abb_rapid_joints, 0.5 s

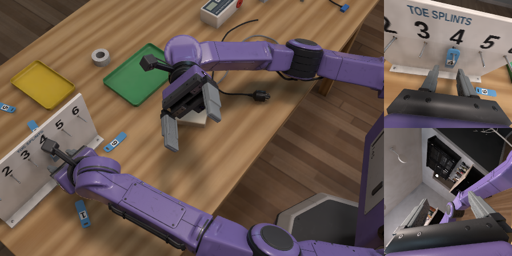R joints 91 -2 123 46 135 81 -49, 527 166 1098, -39 91 18, 62 40 -67, 94. L joints 110 18 53 35 125 46 -28, 825 217 880, 72 -28 -64, -36 -93 0, 44. Torso joints 506. Base. Camera 412 506 1669, 17 -51 -85, -95 -31 0
T_ROB_R: MoveAbsJ [90.7,-1.6,122.8,45.8,135.1,80.7,-48.7], vmax, fine, tool0;
T_ROB_R: g_MoveTo 94.0;
T_ROB_L: MoveAbsJ [109.9,18.0,53.3,35.3,125.5,46.4,-28.4], vmax, fine, tool0;
T_ROB_L: g_MoveTo 43.5;
Set_torso [505.6];
Set_base [0.0,0.0,0.0];

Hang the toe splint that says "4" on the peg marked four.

T_ROB_L: MoveAbsJ [126.9,30.8,44.1,63.3,123.2,39.9,-16.9], vmax, fine, tool0;
T_ROB_L: g_MoveTo 93.7;
